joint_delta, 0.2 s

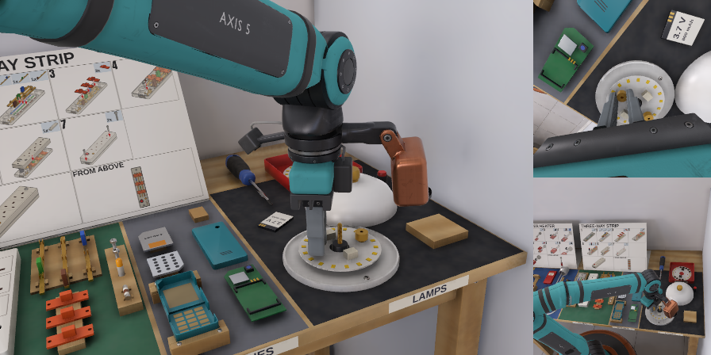R joints -4 -17 129 0 68 69, 455 27 36, 0 0 -100, 90 43 0, 17. Camera -18 -269 369, 72 57 -39, 60 -80 -7

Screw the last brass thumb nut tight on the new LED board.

R499501499500502886484
